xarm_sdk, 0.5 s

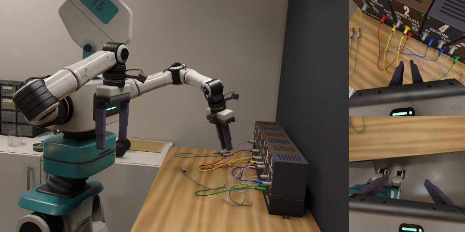R 280 -221 244, 0 0 -100, 0 -100 0, 128. L 514 336 134, 23 26 -94, 76 -65 1, 22. Base. Camera 849 -1320 552, -32 93 -18, 94 34 6
right.set_servo_cartesian([279.7, -220.8, 243.7, -180.0, 0.0, 0.0])
right.set_gripper_position(850)
left.set_servo_cartesian([513.8, 336.2, 133.8, 179.6, -19.9, 50.0])
left.set_gripper_position(148)
base.move(0.0, 0.0, 0.0)

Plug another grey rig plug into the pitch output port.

right.set_servo_cartesian([279.6, -220.7, 243.9, -180.0, 0.0, 0.0])
left.set_servo_cartesian([395.7, 324.1, 104.6, 180.0, -20.2, 102.9])
